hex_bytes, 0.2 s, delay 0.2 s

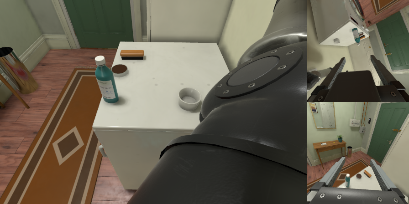R -6 -61 359, -68 29 67, 69 -5 72, 80. L -333 161 87, 39 39 83, -85 -19 49, 80. Camera 484, 0 75 66, 100 0 0

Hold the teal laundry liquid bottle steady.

70D7FC9E587D79D7DD0007B17E78F98C38B196509A
